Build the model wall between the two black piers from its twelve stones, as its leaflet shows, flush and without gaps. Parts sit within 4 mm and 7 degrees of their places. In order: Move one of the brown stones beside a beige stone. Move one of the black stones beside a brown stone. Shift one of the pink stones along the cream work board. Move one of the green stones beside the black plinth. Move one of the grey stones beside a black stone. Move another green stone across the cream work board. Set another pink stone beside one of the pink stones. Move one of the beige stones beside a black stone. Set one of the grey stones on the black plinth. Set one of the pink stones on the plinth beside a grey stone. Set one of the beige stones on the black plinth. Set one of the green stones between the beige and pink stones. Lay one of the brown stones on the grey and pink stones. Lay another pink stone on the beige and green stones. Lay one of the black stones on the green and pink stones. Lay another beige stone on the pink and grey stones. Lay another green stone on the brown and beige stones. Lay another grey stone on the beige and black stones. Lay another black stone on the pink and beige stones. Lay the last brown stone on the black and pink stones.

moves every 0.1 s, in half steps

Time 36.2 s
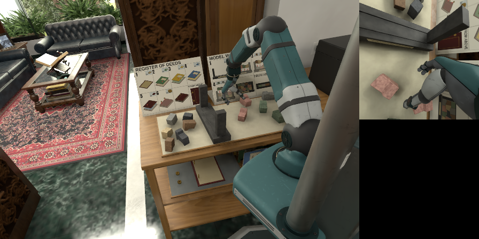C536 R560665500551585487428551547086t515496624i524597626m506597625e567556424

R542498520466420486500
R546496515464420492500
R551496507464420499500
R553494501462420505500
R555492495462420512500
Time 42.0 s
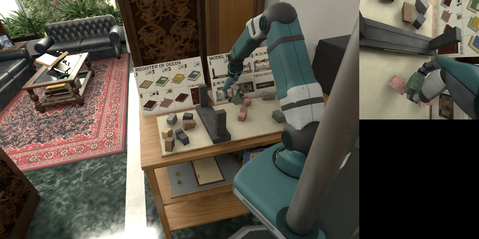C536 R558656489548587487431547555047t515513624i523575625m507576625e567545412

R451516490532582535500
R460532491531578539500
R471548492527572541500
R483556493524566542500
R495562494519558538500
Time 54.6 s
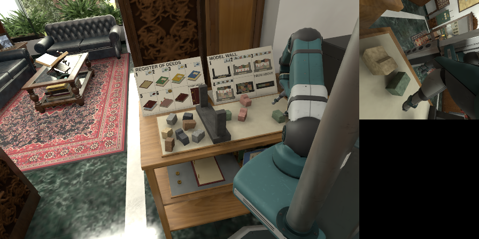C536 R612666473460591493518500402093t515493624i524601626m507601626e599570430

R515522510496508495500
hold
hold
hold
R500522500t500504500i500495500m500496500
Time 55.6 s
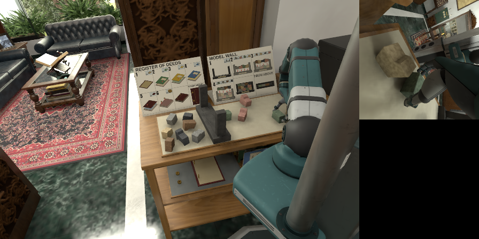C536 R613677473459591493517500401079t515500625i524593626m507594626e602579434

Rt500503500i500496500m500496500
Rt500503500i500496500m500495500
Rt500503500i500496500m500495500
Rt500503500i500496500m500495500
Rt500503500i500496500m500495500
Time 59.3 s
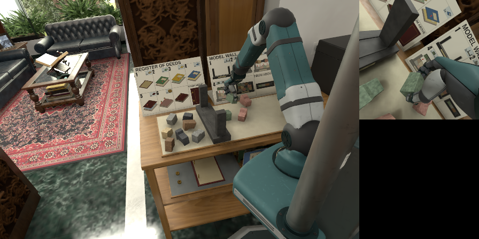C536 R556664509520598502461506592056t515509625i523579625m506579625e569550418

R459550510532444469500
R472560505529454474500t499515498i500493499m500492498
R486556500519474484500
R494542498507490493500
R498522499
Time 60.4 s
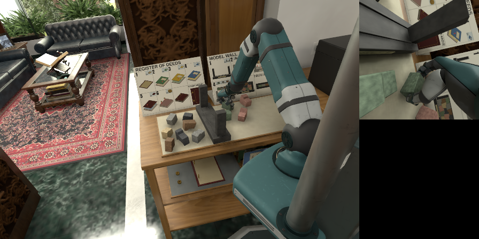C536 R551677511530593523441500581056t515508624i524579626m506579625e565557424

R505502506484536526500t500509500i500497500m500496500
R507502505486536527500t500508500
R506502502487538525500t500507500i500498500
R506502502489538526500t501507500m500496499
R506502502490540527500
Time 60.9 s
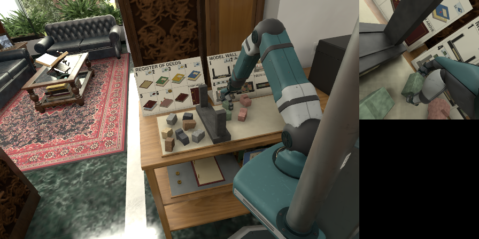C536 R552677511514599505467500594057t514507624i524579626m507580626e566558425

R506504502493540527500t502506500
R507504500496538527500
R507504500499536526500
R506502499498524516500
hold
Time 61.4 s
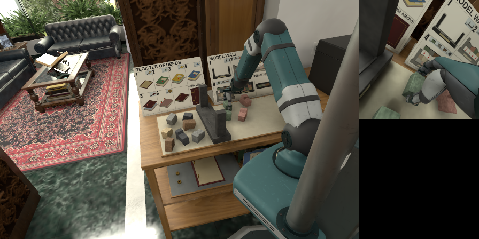C536 R552677511490600500501500600057t515507624i524579626m507580625e568558426

Ri499499500
R500502500500500500500
R500504500t501505500m500497500
Rt500502500i500499500m500499500
R500500500t500499500i501501500m500501500
R500496500t500497500i501503500m500503500
R503490500t500495500i500505500m500505500
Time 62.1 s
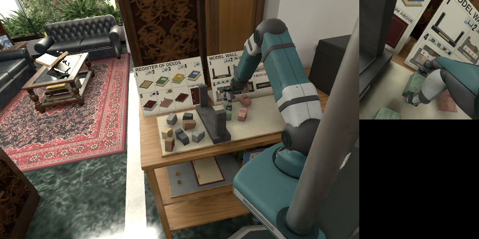C536 R552677511490599500501500600060t515506624i524580626m507581625e568558425

R509466501501498498500t500485500i500519500m500518500
R517442504502494494500t500483499i500520500m500522500
R539436508506482482500t500490498
R562444512509468467500i500507498
R576460514509458457500
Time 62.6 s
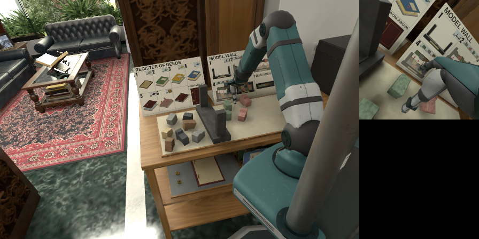C536 R561665513503600503489497599096t515489623i524602625m507605625e571551420

R579474517508456454500m499500500
R577492516507462459500i500503499
R568506514506472467500
R546514508504484481500
R520512502
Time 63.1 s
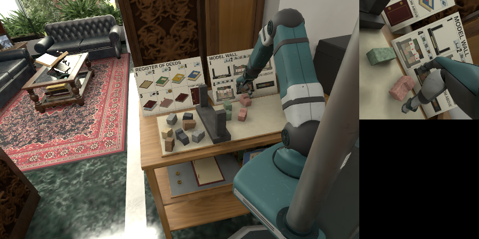C536 R578663517531594514460500592096t515489623i524602626m506605625e576552420

R506508499
hold
hold
R500500500
R500504500t500509502i500497500m500495500
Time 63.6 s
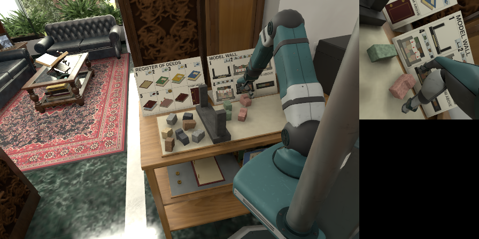C536 R579664517532594514459500591096t515489623i524602625m506605625e577552421

R500528500t500510502i500497500
R500554500t500509501m500495500
R500562500m500495500
R500552500t500503500i500504498m500495500
R501528498t500504500i500504498m500495500
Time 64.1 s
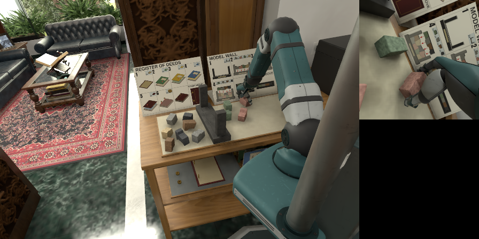C536 R579676517532594514460500591080t515501625i523595627m506596625e577558426

R500510500t500504500i500509498m500495500
R500500500t500504500m500495500
Rt500504500m500495500
Rt500504500m500495500
Rt500499500m500495500
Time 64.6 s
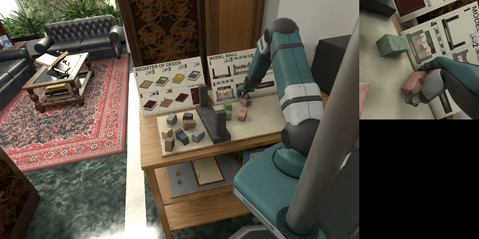C536 R579677517532594514460500591074t515505624i523602626m506588625e577559427

Rm500495500
Rm500495500
Rt500504500i501500500m500499500
Rt501510500i500497501m500497499
Rt501516500i500495502m500494499
hold
R500496500i500496501m500491499
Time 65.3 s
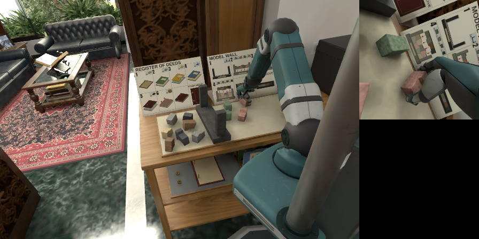C536 R579677517532594514460500591069t516508625i524597627m506587625e577559427

R498476496498504503500t500511499m500489498
R497454490493512510500t499511499
R493442478485526521500
R492446467479538529500t498512499i500498500m500489499
R490456459472552536500
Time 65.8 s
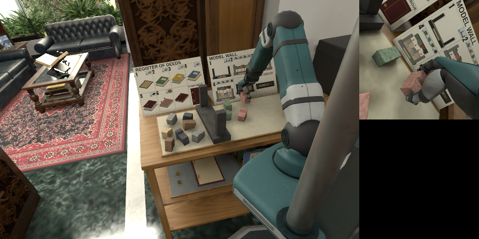C536 R578668513523597504471503596067t516509625i524595627m506586625e577552421

R489464453468562538500
R489470453464568536500
R490472451464574533500
R492476453464578531500m500487498
R492480453463580525500
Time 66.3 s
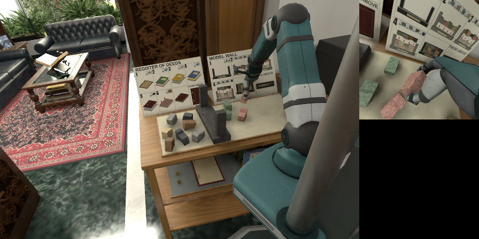C536 R573659498479594472530534589065t515510625i524593627m506587626e577547416

R490484451462580519500
R490486449461582514500
R488488447461582509500
R487490446460582504500
R485492442459582495500
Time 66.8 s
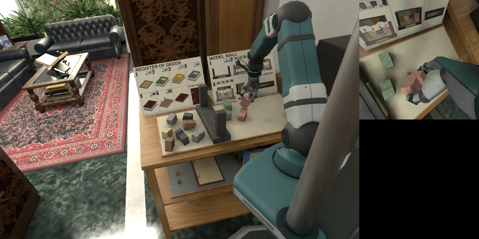C536 R569656485446579471572561533065t515510625i524593627m506587626e577546414

R481492440458580490500
R478496438458578483500
R475502438459576475500
R474518440459574468500
R477532447461570462500
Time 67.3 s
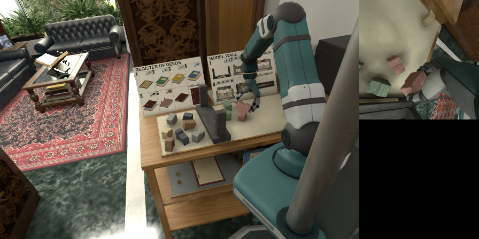C536 R564656470444581484578546457065t515510625i524593627m506587626e573547415

R480548459463562459500
R484558471467554457500
R487564484472546460500
R491562491478536465500
R497552498488520479500
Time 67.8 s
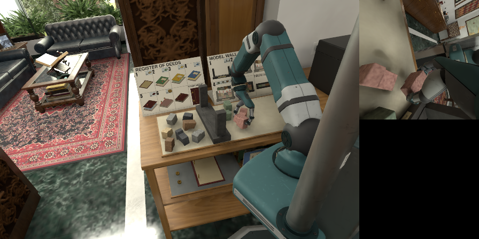C536 R560670463466592483559507419065t515510625i524593627m506587626e567561428

R500538500496508492500
R501518498
R501508498
hold
hold
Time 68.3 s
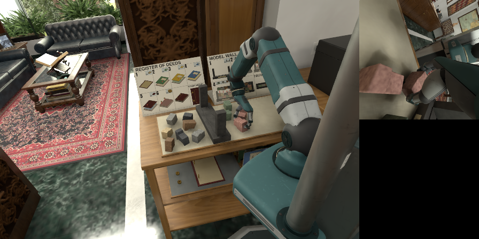C536 R560676463471594481554500416066t515508624i524593627m505586625e566565430

R498504496508512489500t500512499m501492499
R496504495513526478500t500510500i500501500m501493500
R493504495515532472500t500508500i500502499m501494500
R493504495512532472500t499506500i500503499
R497502498508522481500t499505500m500494500
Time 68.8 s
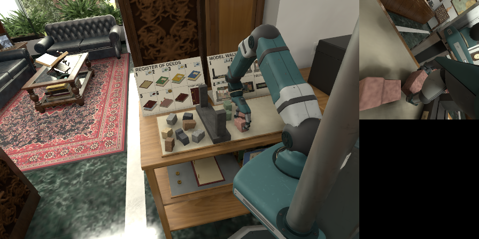C536 R560676463486599494536499407068t515508624i524595627m507587625e564563428

R500502500505508493500
Rt500505500i500502500
hold
R500504500t500504500m500496500
Rt500501500i500499500m500498500
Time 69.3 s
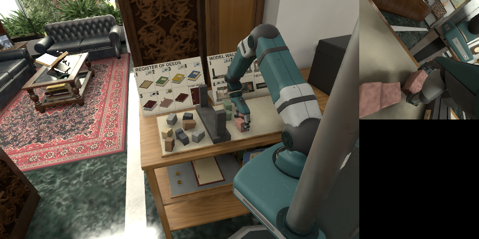C536 R560677463489599496532500405071t514507624i524598626m507587625e564562428

R500500500t500499500i500499500m500501500
R500496500t500497500i500502500m500503500
R502490501t500495500i500505499m500505500
R510468503502498504500t500488500i500506499m500511500
R522448503506496509500t501490500i500503499m500509500
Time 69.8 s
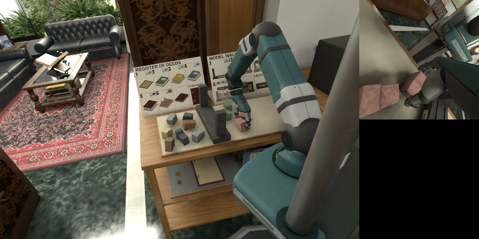C536 R561674463488599496533501405083t514500625i524602625m507594626e565560427

R544448507513484524500i500499500
R566464510521470537500i500497500
R578480514529456542500
R580488515534446542500i500501499
R574492516541434536500i500503498
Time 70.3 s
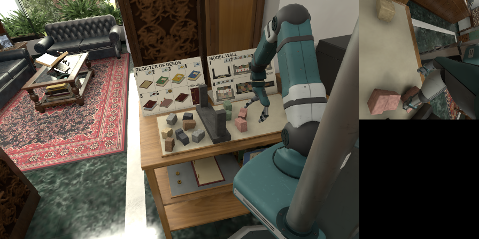C536 R578665467454588508557536426088t515494624i523595627m507599625e578548417

R572494517542426530500i501504498
R566496518544422521500i501504498
R562496520543420511500i501504498
R555496519542418503500i500504498
R552494520540416496500i500504498
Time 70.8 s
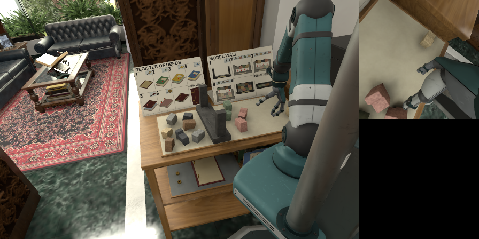C536 R595663471439579498579561497088t515494624i524595627m507599625e588542408

R550494519536416487500i500504498
R550492519536416481500i500505498
R549492518530416475500i500505498
R547490516528418468500
R548492515526420464500i501504498
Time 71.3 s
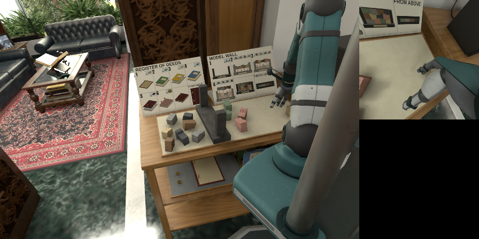C536 R607662475461591485567540563088t515494624i523595627m507599625e591540404

R547492514525422459500i501504498
R548492512521422453500i501504498
R551494512517426448500i500504498
R553498511514434449500i500504498
R553502511512442449500i500504498
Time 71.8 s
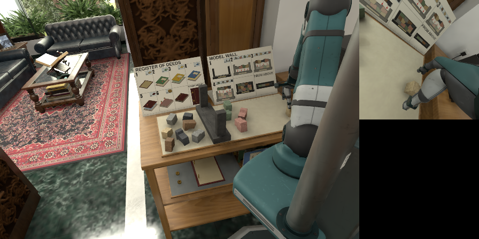C536 R623660479516598493515505599088t515494624i523595627m507599625e593539401

R552512510509452453500i500504498
R547518509507462459500i500504498
R531520505504478473500i501505498
R513514502i501505498
R503508500
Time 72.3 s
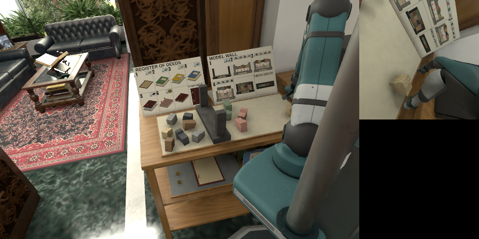C536 R632664481540592503493500600088t515494624i524595627m507599625e596542405

Ri500504498
Ri500504498
Ri500504498
R500504500t500505500i500504498m500495500
R501526498i501504498
R501550498t500505500i501504498m500495500
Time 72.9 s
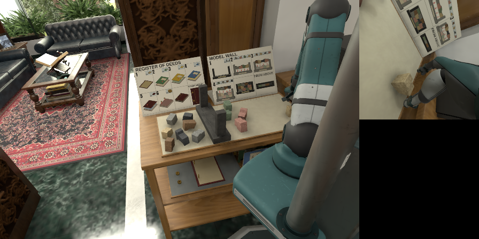C536 R632667481540592503493500600081t515499624i523595627m507595625e597543406

R500558500t500505500i501505498m500495500
R500550500t500505500i500505498m500495500
R500528500t500505500m500495500
R500510500t500504500i500509498m500495500
Rt500504500m500495500
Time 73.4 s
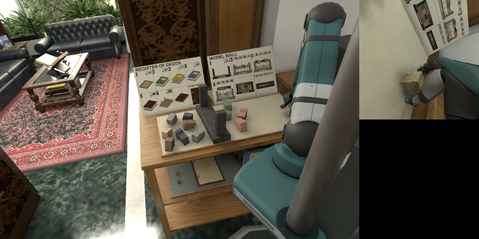C536 R632676481540592503493500600072t515505624i523599627m506587625e600549412

Rt500504500m500495500
Rt500504500m500495500
Rt500504500m500495500
Rt500504500m500495500
Rt500504500m500495500
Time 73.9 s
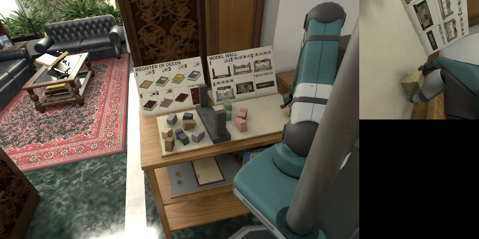C536 R632676481540592503493500600064t515511624i524602626m506580625e600549412

Rt500503500m500495500
Rt500503500m500495500
Rt500503500m500495500
Rm500495500
Rt500498500m500495500
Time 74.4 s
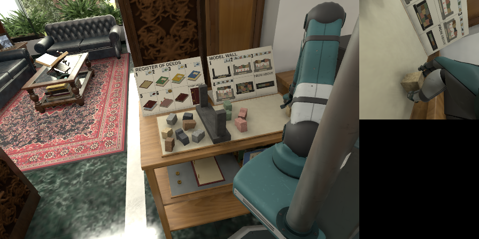C536 R632676481540592503493500600057t516515624i524602626m506572625e600549412

Rm500495500
Rm500495500
Rt500501500i500501500m500499500
Rt500505500i500499500m500499499
Rt500509499i500497501m500497498
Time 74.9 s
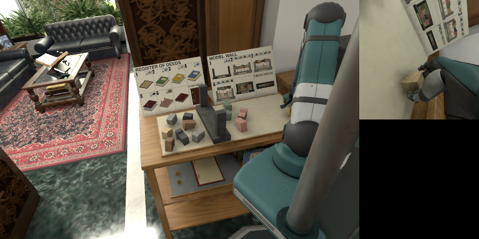C536 R632676481540592503493500600054t515516624i524601626m506568625e600549412

Rt500511499i500495501m500495498
Rt500509499i500495501m500495499
Rm500495499
Rt500507499i500498500m500494499
Rm500493498
Ri500499500
R500494500t500508499i500499500
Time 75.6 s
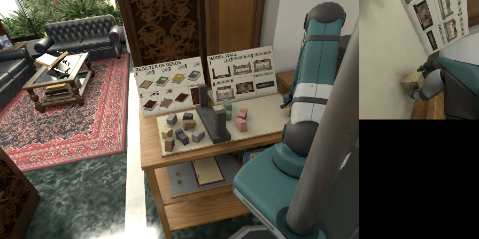C536 R632676481540592503493500600045t516520624i523595627m507567625e600549412

R500470500m499493498
R496438499
R477410491500496500500
R453400484500492500500
R421420473500486500500i500499500m500492498
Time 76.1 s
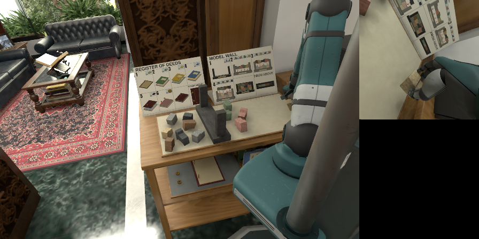C536 R629662480540592504491500600044t516521624i523594627m506567626e594538401

R395452465500480500500
R380478459497476500500
R375492458499474502500t499509499i500499500m500491497
R373500458499472502500
R371502460499470502500
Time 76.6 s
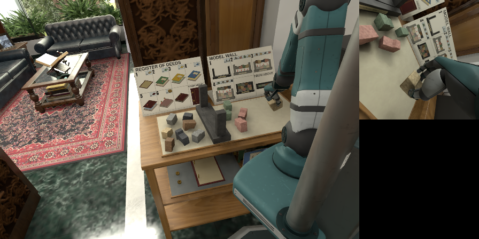C536 R602653470539591511472500596043t516521625i523592627m507566626e582530388

R369500463499468502500
R366500471499466502500
R364500487499466502500
R364502504499466502500
R365500524500468503500
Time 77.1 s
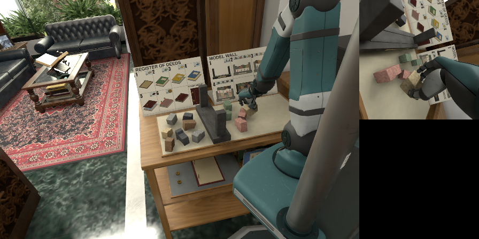C536 R567653465534591522444500583043t516521625i523592627m507566626e573529384

R369500539500470503500
R374500553499474502500
R376500561500476500500
R377500562502478501500
R378500561502480501500
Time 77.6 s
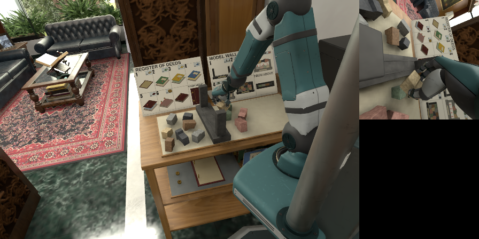C536 R536653479528592529426501568043t516521625i523592627m507566626e563534395

R378500561500482503500
R377500562500484503500t498509498
R380502562502484501500
R383510561502486501500
R392536556502488501500
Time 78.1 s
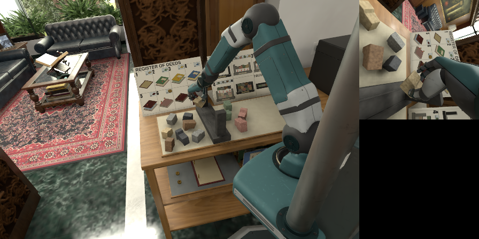C536 R507654495523592533417501556043t516521625i523592627m507566626e551545407

R406564549502490501500
R436582531
R465586514502496501500
R488570504
R494550501503496500500
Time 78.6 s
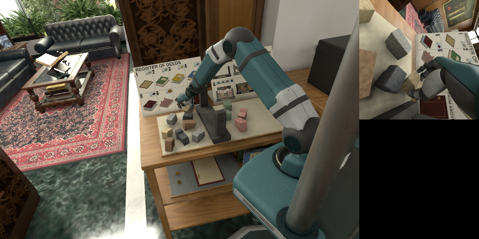C536 R493671502521592534415501552043t516521625i523592627m507566626e540561418

R498528496513486495500
R499516492525474489500
R500510490532470486500
R500510493532472486500
R501508496521482491500
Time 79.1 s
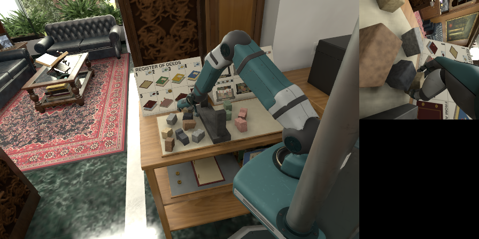C536 R492676502521582553407499537043t515521624i523592627m507566626e539563419

Rt501508499m499490496
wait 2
Rt500504499m500495498
Rt500501500m501500500
R500500500t500498500i500502500m500502500
R500490500t500496500i500504500m500504500
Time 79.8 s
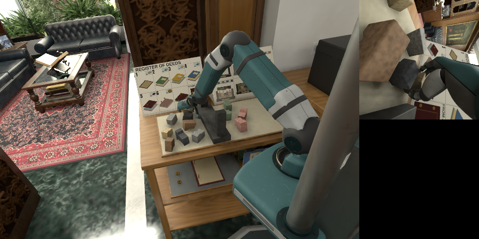C536 R492676502520578559405500532047t515519624i523593627m507568626e539563419

R501460498t500486500i500509499m500515499
R508430496500502503500i500508499m500521499
R529408486498508506500t500491500i500503499m500515499
R556404473495516511500i500498500
R582420460494522515500i501497499
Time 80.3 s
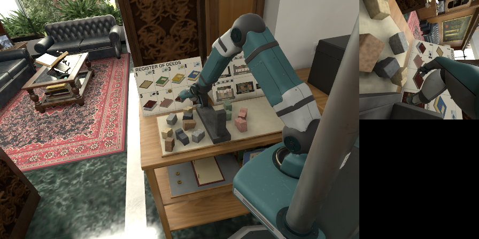C536 R500656498520580557408495539071t515506624i523597627m507588625e545550410

R601440451493528517500i501497499
R611456447492530519500i500493498
R616462447492534519500i500492499m500499500
R621464447492536521500
R621466447494538523500
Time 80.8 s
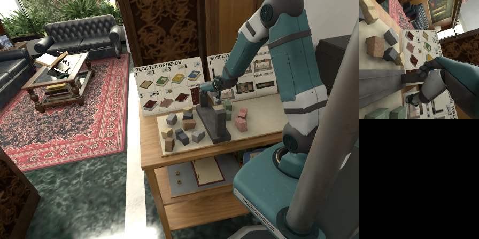C536 R528645483519587546425483564067t515506624i524588625m507587625e561534395

R622466449495540524500
R624466453494544525500
R627464460494546525500
R630462470497548525500
R633462482498550523500
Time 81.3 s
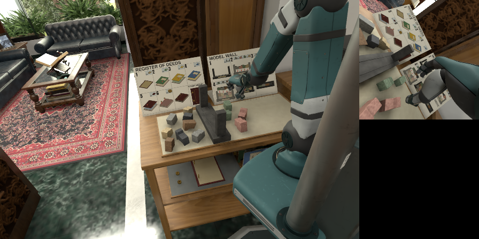C536 R558636472514592536461471587067t515506624i524587625m507587625e573527376

R636460491500552524500
R638460500501552523500
R637458504502550521500
R637458507504548518500
R637458507506546516500
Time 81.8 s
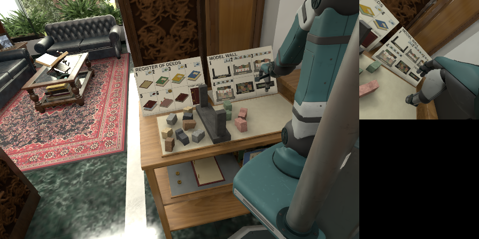C536 R587627472510594533503467594067t515506624i524587625m507587625e577525365

R633460503505542513500
R621464503505536511500
R580478501503524507500
R537492499
hold
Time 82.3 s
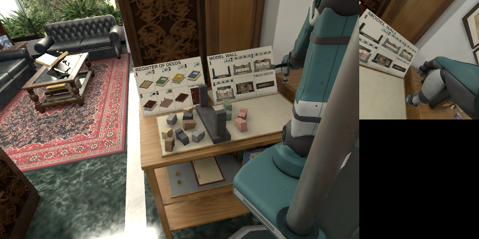C536 R609620473510594533530466589067t515506624i524587625m507587625e578525364

hold
hold
hold
R502500501
R503500502
hold
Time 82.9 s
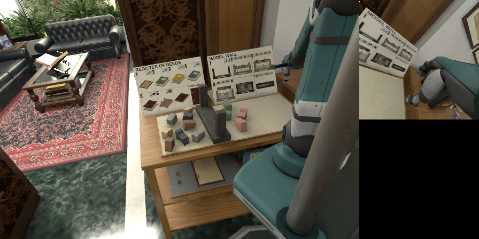C536 R610620473511594533530465589067t515506624i524587625m507587625e578525364

hold
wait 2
B500500504
B500500510
B500500518
B500500526
